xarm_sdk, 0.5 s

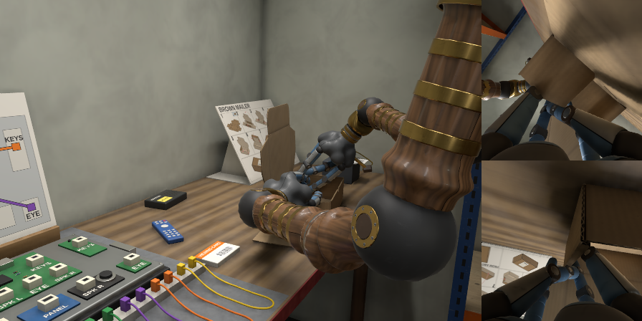R 774 -246 59, 57 25 -78, 5 94 33, 0, tips 0 32 154, 34 7 190, -1 40 191, -32 4 190. L 641 -70 70, 38 -91 -17, -4 17 -98, 0, tips 0 -28 160, 34 -5 190, -1 -37 190, -34 -4 189. Base. Camera -68 725 401, 75 -62 -22, -63 -78 1
right.set_servo_cartesian([774.2, -246.1, 58.9, 157.2, 31.6, 164.5])
right.set_gripper_position(0)
right.move_thumb(0.0, 32.5, 153.8)
right.move_index(34.4, 6.6, 189.8)
right.move_middle(-1.3, 39.8, 190.9)
right.move_ring(-32.3, 3.5, 189.6)
left.set_servo_cartesian([641.4, -69.7, 69.9, -99.9, 1.5, -157.3])
left.set_gripper_position(0)
left.move_thumb(0.0, -28.1, 160.2)
left.move_index(34.4, -5.0, 190.2)
left.move_middle(-0.9, -36.7, 190.3)
left.move_ring(-34.3, -3.9, 189.2)
base.move(0.0, 0.0, 0.0)

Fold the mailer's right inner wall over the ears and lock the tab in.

right.set_servo_cartesian([774.8, -248.2, 42.1, 158.1, 32.1, 165.0])
right.move_thumb(0.0, 29.4, 156.9)
right.move_index(14.4, -5.8, 184.1)
right.move_middle(-1.3, 39.6, 190.9)
right.move_ring(-32.1, 3.6, 189.5)
left.set_servo_cartesian([639.9, -69.4, 58.4, -98.6, 0.7, -156.8])
left.move_thumb(0.0, -30.6, 157.9)
left.move_index(37.4, 3.9, 190.7)
left.move_middle(-0.9, -34.4, 190.0)
left.move_ring(-35.5, 17.0, 188.7)
base.move(-0.1, 0.1, 0.0)
